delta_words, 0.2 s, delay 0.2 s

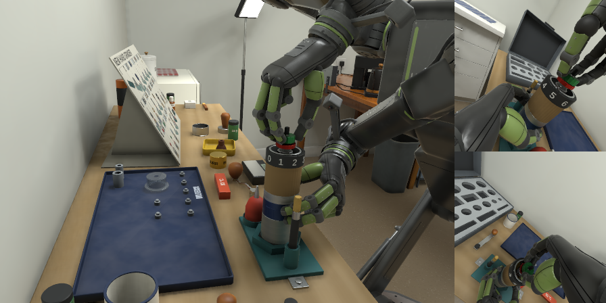R 95 154 500, 0 100 -1, -95 -1 -32, 19, tips 16 30 124, 23 62 125, 6 65 125, -10 43 56, -22 42 51. L 97 274 502, -89 37 -26, -29 0 96, 47, tips 15 -16 124, 24 -78 126, 7 -78 125, -10 -43 56, -22 -42 50. Base. Camera 350, 1 35 94, 100 -3 0

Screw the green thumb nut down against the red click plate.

R left 1 cw 50 close 15t500509498i499497499m500492497r500500500l501499500 L near 1 tipaway 0 close 15t503469492i498516497m499515496r500501500l500500500
